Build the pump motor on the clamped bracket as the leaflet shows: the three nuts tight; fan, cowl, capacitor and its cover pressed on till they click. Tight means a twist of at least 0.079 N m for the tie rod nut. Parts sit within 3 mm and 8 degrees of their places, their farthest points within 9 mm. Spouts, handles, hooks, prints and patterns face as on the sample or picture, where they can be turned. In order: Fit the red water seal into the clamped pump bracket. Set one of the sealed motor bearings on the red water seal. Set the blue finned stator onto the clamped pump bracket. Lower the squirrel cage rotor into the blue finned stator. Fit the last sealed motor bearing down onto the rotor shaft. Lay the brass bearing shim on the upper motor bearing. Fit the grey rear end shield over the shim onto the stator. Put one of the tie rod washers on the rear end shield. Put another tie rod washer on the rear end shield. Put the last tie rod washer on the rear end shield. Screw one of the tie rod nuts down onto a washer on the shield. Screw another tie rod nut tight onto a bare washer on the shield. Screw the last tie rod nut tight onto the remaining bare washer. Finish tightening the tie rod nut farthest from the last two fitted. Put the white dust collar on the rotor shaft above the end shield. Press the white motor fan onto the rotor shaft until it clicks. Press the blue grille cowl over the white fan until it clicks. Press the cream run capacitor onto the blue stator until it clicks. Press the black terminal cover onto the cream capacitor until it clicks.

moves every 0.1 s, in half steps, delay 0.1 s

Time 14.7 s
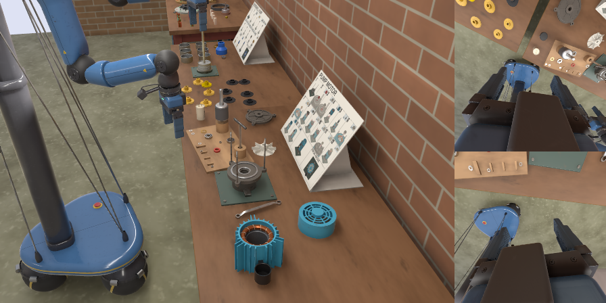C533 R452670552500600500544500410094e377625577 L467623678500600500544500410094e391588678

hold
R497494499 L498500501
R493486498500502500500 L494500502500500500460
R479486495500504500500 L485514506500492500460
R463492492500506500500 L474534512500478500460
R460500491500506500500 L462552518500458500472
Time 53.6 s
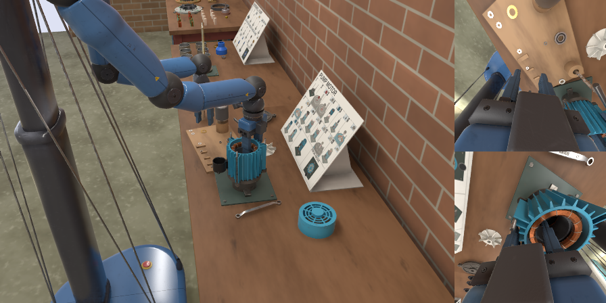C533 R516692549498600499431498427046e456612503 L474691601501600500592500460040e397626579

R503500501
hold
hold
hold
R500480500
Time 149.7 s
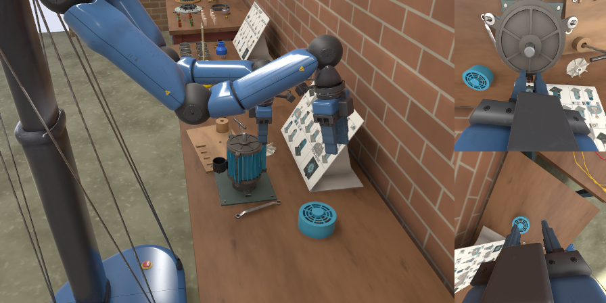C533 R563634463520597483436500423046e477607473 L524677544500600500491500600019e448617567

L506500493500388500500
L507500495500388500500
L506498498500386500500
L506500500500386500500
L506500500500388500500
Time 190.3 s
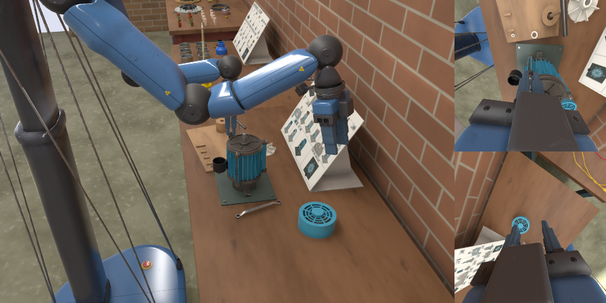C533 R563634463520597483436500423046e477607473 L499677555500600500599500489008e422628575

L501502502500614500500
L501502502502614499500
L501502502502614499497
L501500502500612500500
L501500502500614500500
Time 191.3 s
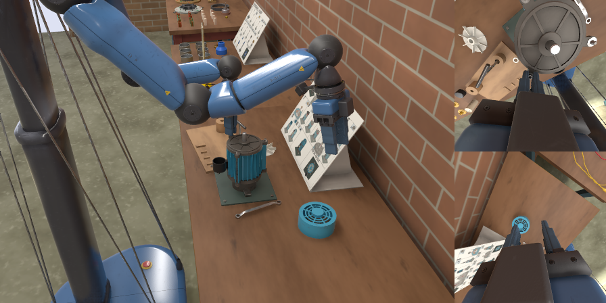C533 R563634463520597483436500423046e477607473 L499677556500600500434500425008e422628575

L500500500502612499500
L500500500502612499500
L500500500500614500500
L500500500500614500500
L500500500500614500500
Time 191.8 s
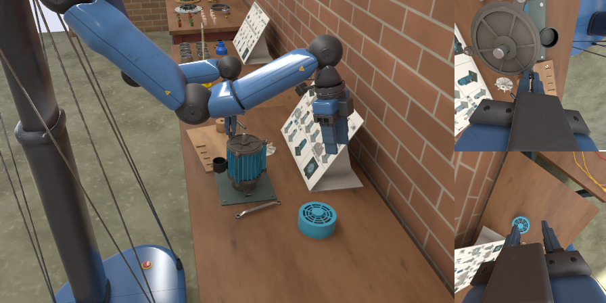C533 R563634463520597483436500423046e477607473 L499677556500600500403500524008e422628575

L500500500500614500500
L500500500499612498500
L500500500499612498500
L500500500500606500510
L498500501500566500507
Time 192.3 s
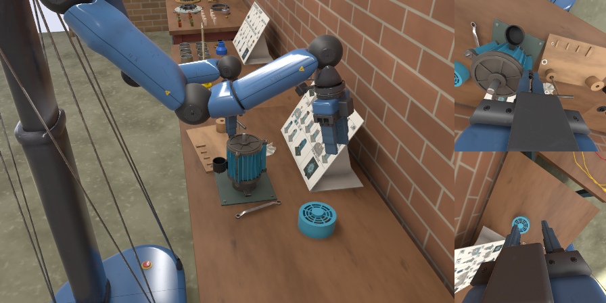C533 R563634463520597483436500423046e477607473 L499677555500600500476500597008e422628575

hold
L498500501500502500500
hold
hold
L500500500500492500500
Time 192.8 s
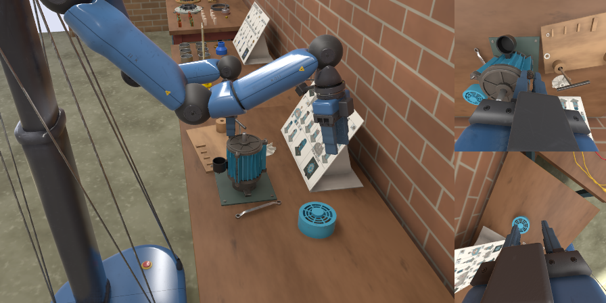C533 R563634463520597483436500423046e477607473 L499677556500600500505500600015e422628575

L500500500500452500500
L500498500500408500500
L500498500500390500500
L500500500500388500500
L500500500500388500500
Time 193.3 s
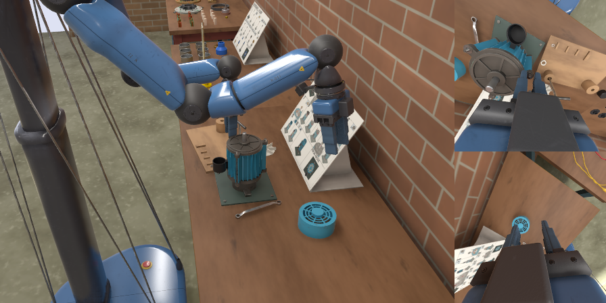C533 R563634463520597483436500423046e477607473 L499677556500600500449500586015e422628575

L500500500500386500500
L500500500500386500500
L500498500500388500500
L500498500500388500500
L500500500500386500500
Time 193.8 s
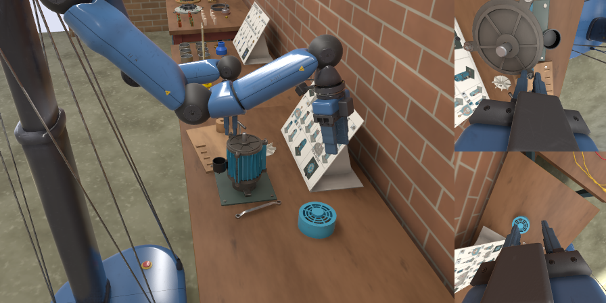C533 R563634463520597483436500423046e477607473 L499677556500600500400500495015e422628575

L498500501500386500500
L498500501500386500500
L500500500498388501500
L500498500498388501500
L500498500500386500500
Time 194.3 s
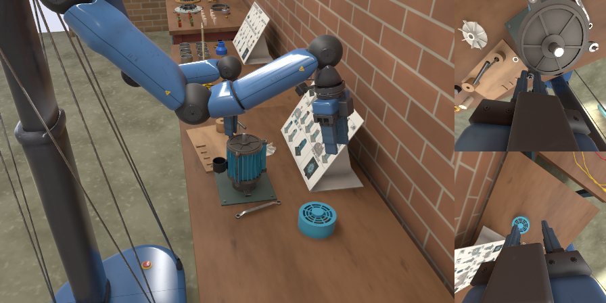C533 R563634463520597483436500423046e477607473 L499677556500600500458500409015e422628575

L499500498500386500500
L499500498500388500500
L498500501500388500500
L500500500500386500500
L500500500500386500500
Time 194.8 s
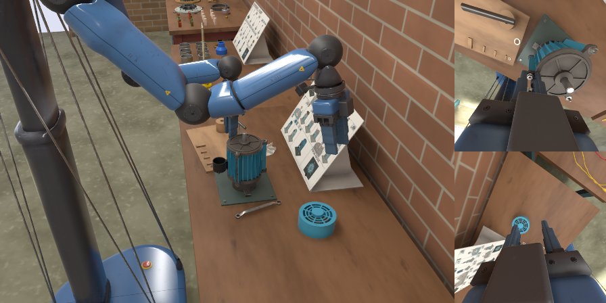C533 R563634463520597483436500423046e477607473 L499677555500600500561500421015e422628575

L500498500500388500500
L500498500500388500500
L500500500500386500500
L500500500500394500491
L498500501499436498500
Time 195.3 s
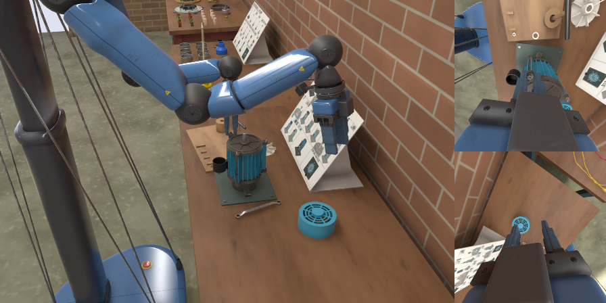C533 R563634463520597483436500423046e477607473 L499677555499600500598501518015e422628575

hold
L500500500500498500500
hold
L500498500
hold
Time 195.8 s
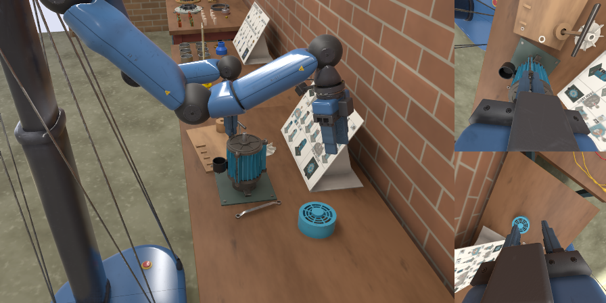C533 R563634463520597483436500423046e477607473 L499677556500600500589500545009e422628575

L500498500500500500497
L500498500500500500497
L500498500500500500497
L500498500500500500497
L500498500500500500497
L500498500500500500497
L500498500500500500497
L500496500500500500497
L500496500500500500497
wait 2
L500496500500548500500
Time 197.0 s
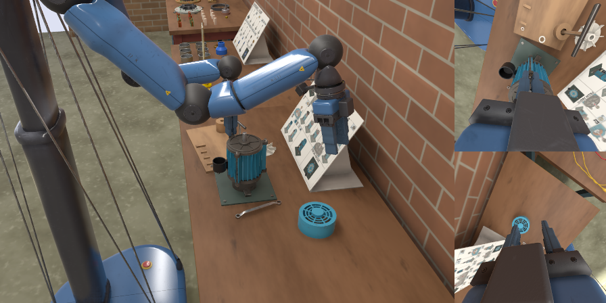C533 R563634463520597483436500423046e477607473 L499677556500600500589500545008e422628575

L500496500500596500500
L500496500500612500500
L500496500500612500500
L500496500500614500500
L500496500500614500500
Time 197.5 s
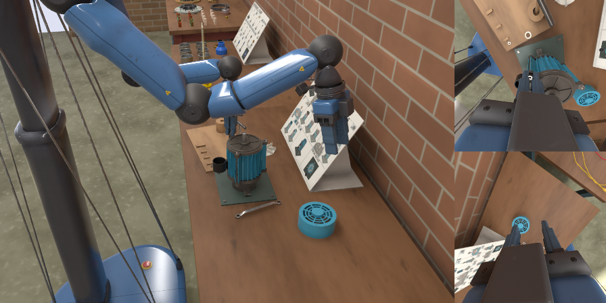C533 R563634463520597483436500423046e477607473 L499677556499600500591501458008e422628575

L500496500500612500500
L500496500500612500500
L500496500500614500497
L500496500500614500500
L500496500500614500497
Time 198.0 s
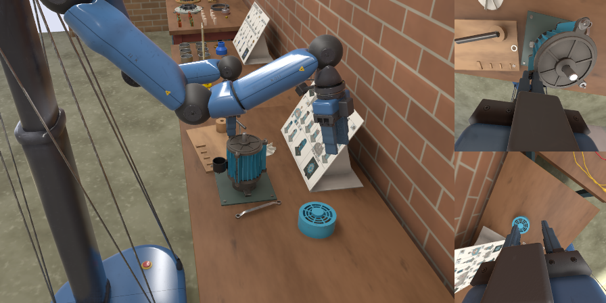C533 R563634463520597483436500423046e477607473 L499677555500600500504500400008e422628575

L500496500500614500500
L500496500500612500500
L500496500500612500500
L501496502499614498500
L501496502499614498500
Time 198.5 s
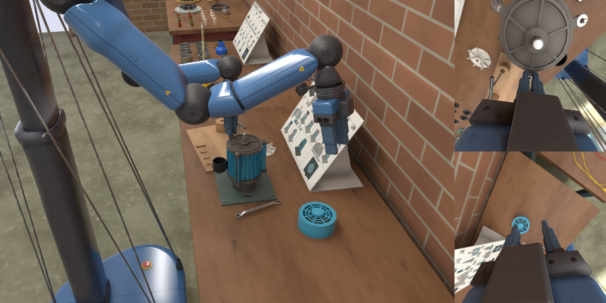C533 R563634463520597483436500423046e477607473 L499677555500600500413500450008e422628575

L501496502501612497500
L501496502501612497500
L501496502502614499500
L501496502502614499500
L500496500500612500500
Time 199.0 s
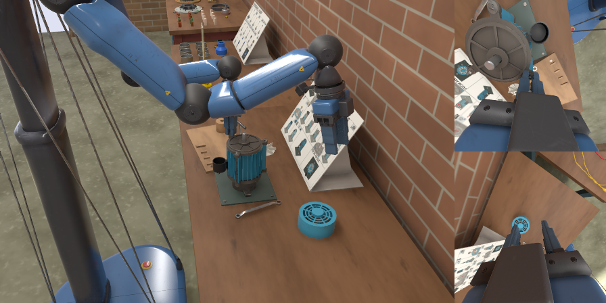C533 R563634463520597483436500423046e477607473 L499677555500600500416500554008e422628575

L500496500499612498500
L501496502499614498500
L501496502500606500510
L500496500500564500507
hold
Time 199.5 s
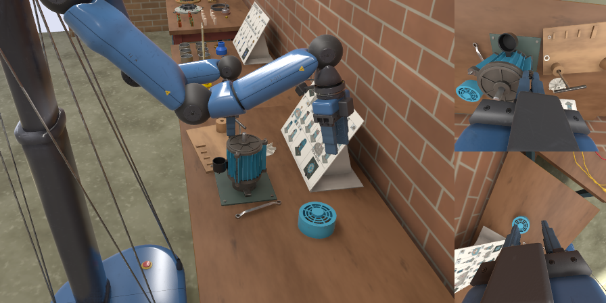C533 R563634463520597483436500423046e477607473 L499677555500600499501501600008e422628575

L500496500500504500500
hold
hold
L498502501500492500500
L498500501500460500500
